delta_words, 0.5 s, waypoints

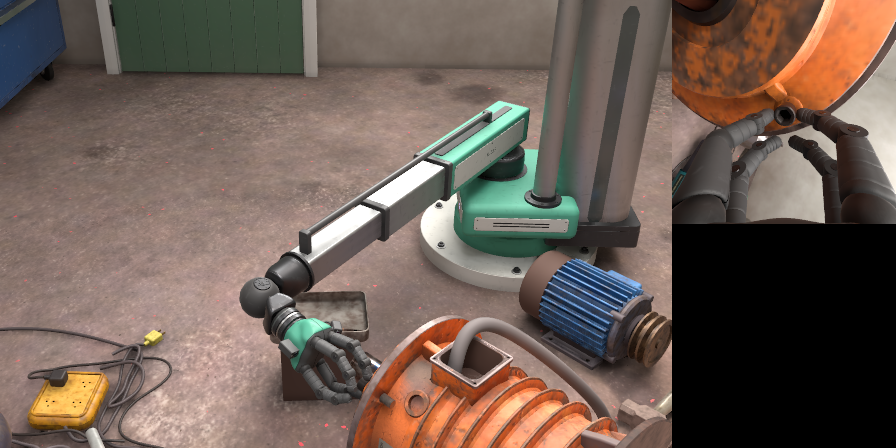R 22 898 985, 67 23 -71, 33 -94 1, 23, tips 18 -17 147, 18 21 146, -18 13 147, -18 -11 147. Camera 1184, 0 51 86, 100 1 0

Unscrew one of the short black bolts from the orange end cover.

R right 3 up 4 tipnear 11 ccw 3 tipleft 10 close 20t500528486i500466484m500468481r500533480
